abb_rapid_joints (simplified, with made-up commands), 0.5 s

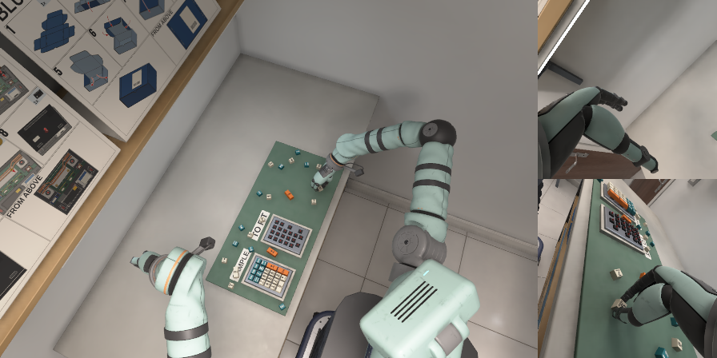R joints 50 105 -85 102 165 -37 -81, 364 -455 877, 0 0 -100, 61 79 0, 5, tips 13 27 105, 13 52 106, 6 37 62. L joints 121 45 -69 71 119 -111 89, 568 70 1301, 0 0 -100, -100 0 0, 81, tips 13 10 103, 18 -89 104, 3 -90 105. Torso joints 262. Base. Camera 262 160 2113, 20 -41 -89, -92 -40 -3
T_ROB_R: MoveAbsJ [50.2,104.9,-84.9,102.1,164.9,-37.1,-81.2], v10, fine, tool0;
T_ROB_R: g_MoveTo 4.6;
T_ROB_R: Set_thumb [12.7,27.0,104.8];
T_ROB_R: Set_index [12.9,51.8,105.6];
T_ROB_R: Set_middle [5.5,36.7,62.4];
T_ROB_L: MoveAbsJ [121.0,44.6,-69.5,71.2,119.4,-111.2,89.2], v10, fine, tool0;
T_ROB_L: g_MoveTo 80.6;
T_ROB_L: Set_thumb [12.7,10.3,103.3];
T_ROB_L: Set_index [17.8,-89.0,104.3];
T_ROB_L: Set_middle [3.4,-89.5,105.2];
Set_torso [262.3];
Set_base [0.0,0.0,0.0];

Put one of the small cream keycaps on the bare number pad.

T_ROB_R: MoveAbsJ [56.4,103.8,-80.4,108.0,152.9,-44.3,-67.0], v150, fine, tool0;
T_ROB_R: g_MoveTo 0.0;
T_ROB_R: Set_thumb [12.7,30.1,104.5];
T_ROB_R: Set_index [13.1,48.9,105.3];
T_ROB_R: Set_middle [5.5,36.7,58.9];
T_ROB_L: MoveAbsJ [121.0,44.6,-69.4,71.1,119.4,-111.2,89.1], v10, fine, tool0;
Set_base [0.2,0.1,0.0];
